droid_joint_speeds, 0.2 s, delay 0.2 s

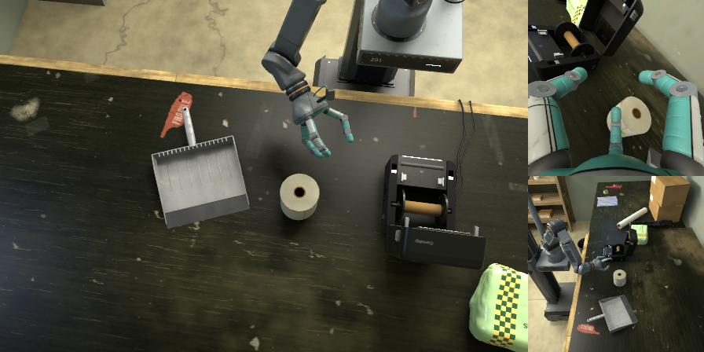R joints 46 39 116 63 83 -84, 553 -171 197, 74 59 -33, 61 -79 -4, 78, tips 0 -54 147, 39 23 146, -36 21 144. Torso joints 520. Camera 987 -227 1226, -31 -9 -95, -14 99 -5

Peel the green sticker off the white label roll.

[0.10, 0.01, 0.08, 0.32, -0.39, 0.48, 0.67, 0.000, 0.043, -0.045, -0.022, -0.011, 0.000, -0.007, 0.001, 0.000, 0.000]
